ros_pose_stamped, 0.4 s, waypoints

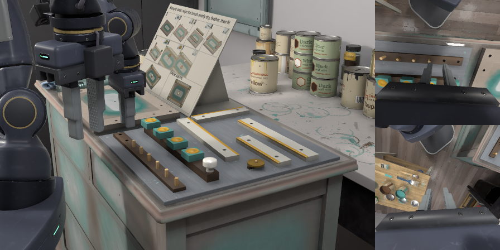R 353 -184 237, 0 0 -100, 50 86 0, 26. L 282 282 78, 0 1 -100, -58 82 1, 24. Base. Camera 587 -814 480, -14 93 -35, 99 14 -1
right_pose: {position: {x: 0.3528, y: -0.1841, z: 0.2372}, orientation: {x: -0.260, y: -0.965, z: 0.002, w: 0.002}}
right_gripper: {position: 0.0262}
left_pose: {position: {x: 0.2821, y: 0.2818, z: 0.0775}, orientation: {x: 0.303, y: -0.953, z: -0.005, w: 0.001}}
left_gripper: {position: 0.0243}
base: {forward: 0.0000, left: 0.0000, turn_left: 0.000}

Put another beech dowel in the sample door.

right_pose: {position: {x: 0.3531, y: -0.1842, z: 0.2372}, orientation: {x: -0.260, y: -0.965, z: 0.002, w: 0.003}}
left_pose: {position: {x: 0.2979, y: 0.2639, z: 0.0658}, orientation: {x: 0.304, y: -0.953, z: 0.000, w: 0.000}}
base: {forward: 0.0000, left: -0.0001, turn_left: 0.000}
